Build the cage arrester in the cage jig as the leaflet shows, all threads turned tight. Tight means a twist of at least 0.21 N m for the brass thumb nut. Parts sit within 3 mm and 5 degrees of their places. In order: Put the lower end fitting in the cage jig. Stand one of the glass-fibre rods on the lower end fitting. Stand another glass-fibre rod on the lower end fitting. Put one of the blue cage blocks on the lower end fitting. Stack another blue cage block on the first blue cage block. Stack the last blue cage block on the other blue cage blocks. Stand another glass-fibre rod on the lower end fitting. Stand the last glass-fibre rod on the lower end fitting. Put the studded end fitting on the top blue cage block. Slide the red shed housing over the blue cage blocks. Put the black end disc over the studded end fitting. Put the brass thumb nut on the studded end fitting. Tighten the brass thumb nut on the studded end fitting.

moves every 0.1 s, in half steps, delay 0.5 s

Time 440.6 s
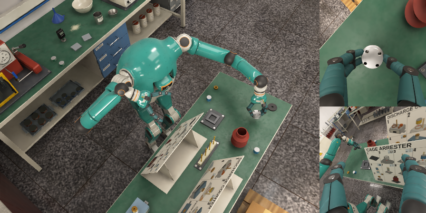C556 R479792448586550489466538414126t500425646i512574647m488574647e371806432 L616862478504596471401500488042t500530645i512472646m488470646e583828561

B475473501
B473469500
B472468500
B472468501
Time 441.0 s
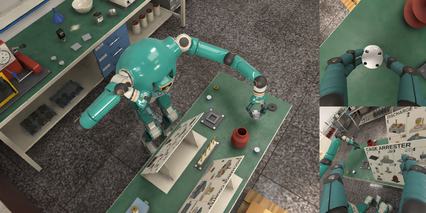C556 R477792448586550489466538414126t500425646i512574647m488574647e370806432 L614863478503596472401500488042t500530645i512472646m488470646e582828561

B473470501
B477475501
B483481500
B489488500
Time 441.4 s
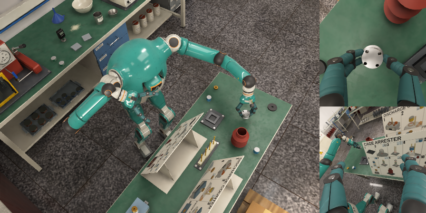C556 R460792448586550489466538414126t500425646i512574647m488574647e355805432 L597862479504596471401500487042t500530645i512472646m488470646e567828561

L504504501500500500500
hold
hold
hold
